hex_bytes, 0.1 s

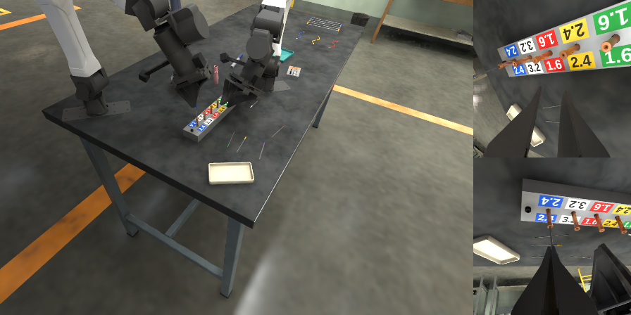R -93 413 594, 49 87 -5, 10 1 100, 1. L 1 446 659, -41 82 -40, 75 55 36, 24. Camera 1317, 6 72 69, 100 -8 0

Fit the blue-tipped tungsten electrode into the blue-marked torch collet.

8257FE83D7FB7F4805FFF800800800800800800AD9
